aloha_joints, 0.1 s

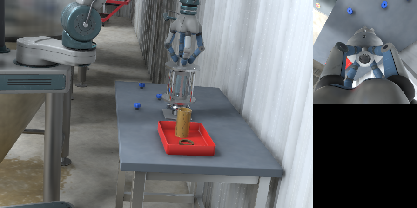R joints 45 -47 16 102 0 62 17, 555 -108 217, 0 0 -100, 96 -26 0, 32, tips 0 -25 155, 24 0 156, 0 26 156, -26 0 156. Torso joints 586. Camera -151 -1603 577, 36 88 -31, 93 -35 10
[0.788, -0.816, 0.278, 1.776, 0.002, 1.086, 0.292, 0.20, 0.000, -0.025, 0.155, 0.024, 0.000, 0.156, 0.000, 0.026, 0.156, -0.026, 0.000, 0.156, 0.586]

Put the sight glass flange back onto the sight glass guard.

[0.789, -0.819, 0.280, 1.785, 0.003, 1.075, 0.292, 0.11, 0.000, -0.007, 0.147, -0.011, 0.003, 0.133, -0.002, -0.005, 0.138, 0.009, 0.003, 0.134, 0.586]
